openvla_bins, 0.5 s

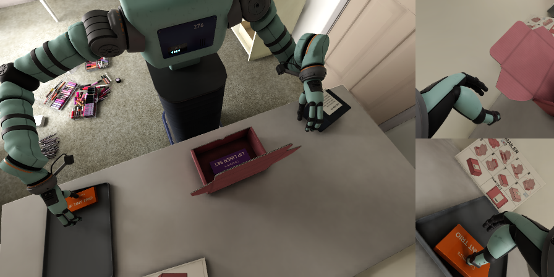R -419 220 599, 4 49 87, 38 80 -46, 64, tips 13 1 105, 18 77 105, 3 78 105. L 277 -47 537, 1 84 55, -1 -55 84, 48, tips 13 -9 104, 18 -70 106, 3 -70 105. Base. Camera 1473, 0 -40 -91

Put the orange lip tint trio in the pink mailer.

132 137 128 128 129 128 169 128 128 128 128 128 128 128 128 128 128 128 128 128 128 128 152 128 128 128 128 128 128 128 128 128 128 128 128
